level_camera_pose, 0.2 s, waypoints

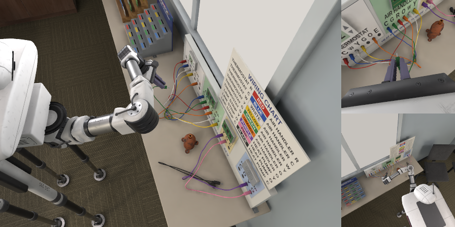R -41 892 713, 64 76 -11, -15 -1 -99, 11. Base. Camera 1850, 0 85 53, 100 0 0
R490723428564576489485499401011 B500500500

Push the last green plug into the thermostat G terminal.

R498727436566575501502500400000
